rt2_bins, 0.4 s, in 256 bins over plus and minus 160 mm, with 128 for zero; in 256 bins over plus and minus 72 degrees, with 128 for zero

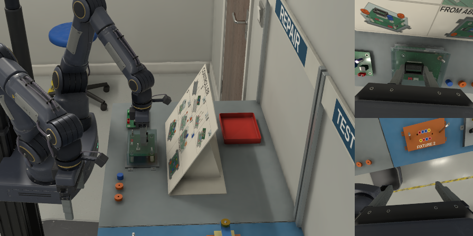R 251 -497 1065, 0 0 -100, 0 -100 0, 110. L 365 2 923, 0 0 -100, 11 -99 0, 45. Base. Camera 596 -1493 2002, -6 83 -55, 100 7 0

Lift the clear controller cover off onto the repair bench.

0 128 128 128 128 128 128 0 128 128 173 128 128 128 175 128 128 128
